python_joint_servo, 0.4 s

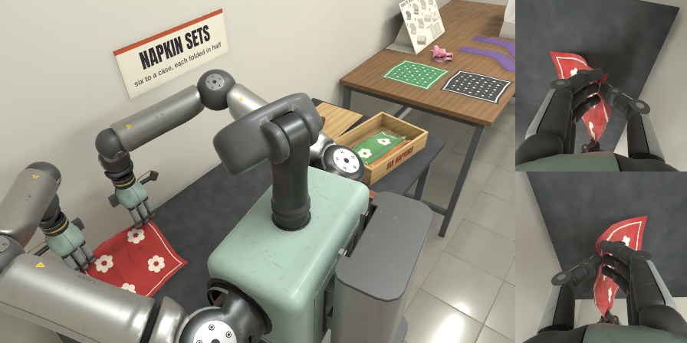R joints 118 4 -119 77 -70 33 -11, 586 -15 154, 0 0 -100, -99 12 0, 0, tips 0 -7 144, 23 7 146, 0 9 146, -23 7 145. L joints 119 23 -122 82 -73 28 -40, 610 180 153, 1 -1 -100, 99 -11 1, 0, tips 0 7 144, 23 -7 146, 0 -10 146, -23 -6 146. Torso joints 651. Base. Camera -172 383 934, 47 -61 -64, -83 -55 -9
right.servo_j([2.065, 0.062, -2.079, 1.350, -1.214, 0.579, -0.188])
right.gripper.move(0.000)
right.move_thumb(0.000, -0.007, 0.144)
right.move_index(0.023, 0.007, 0.146)
right.move_middle(0.000, 0.009, 0.146)
right.move_ring(-0.023, 0.007, 0.145)
left.servo_j([2.071, 0.406, -2.122, 1.439, -1.282, 0.488, -0.700])
left.gripper.move(0.000)
left.move_thumb(0.000, 0.007, 0.144)
left.move_index(0.023, -0.007, 0.146)
left.move_middle(0.000, -0.010, 0.146)
left.move_ring(-0.023, -0.006, 0.146)
torso.move(0.651)
base.move(0.000, 0.000, 0.000)

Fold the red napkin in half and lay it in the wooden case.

right.servo_j([2.204, 0.077, -2.094, 1.402, -1.224, 0.692, -0.191])
right.move_thumb(0.000, -0.004, 0.142)
right.move_index(0.023, 0.006, 0.146)
right.move_middle(0.000, 0.001, 0.142)
right.move_ring(-0.023, 0.006, 0.145)
left.servo_j([2.223, 0.380, -2.181, 1.479, -1.288, 0.621, -0.660])
left.move_thumb(0.000, 0.004, 0.143)
left.move_index(0.023, -0.006, 0.146)
left.move_middle(0.000, -0.001, 0.142)
